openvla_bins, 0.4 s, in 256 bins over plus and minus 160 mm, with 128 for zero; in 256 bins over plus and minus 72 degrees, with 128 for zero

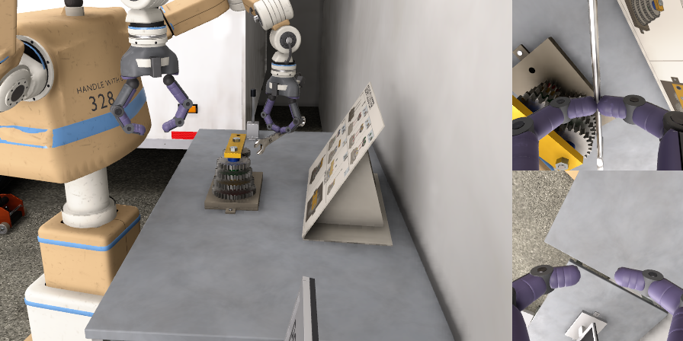R -171 -62 908, -1 93 36, 90 -15 41, 28, tips 0 -23 130, 0 22 131. L 61 -94 1369, -3 94 34, 80 23 -56, 0, tips 0 8 130, 0 -8 131. Base. Camera 562, 1 -93 -36

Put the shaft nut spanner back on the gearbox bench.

128 128 128 128 128 128 57 128 128 128 128 128 128 128 127 155 128 90 113 0 128 128 128 128 128 128 128 128 128
